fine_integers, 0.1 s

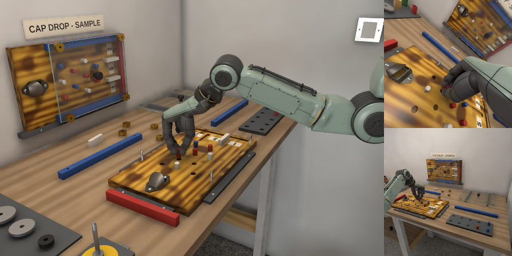R 401 456 54, 3 0 -100, 76 65 2, 2, tips 20 45 148, 31 65 150, 8 68 150, -14 52 68. Base. Camera -375 684 455, 87 -30 -39, -32 -95 0
40123,45562,5447,13049,28299,246,222,2031,4494,14827,3139,6464,14977,825,6789,14951,-1369,5172,6774,0,0,0

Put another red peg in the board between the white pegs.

40025,45537,5235,13021,28232,528,0,2070,5540,14483,3006,5989,14799,795,6210,14680,-1365,5088,6828,8,0,5
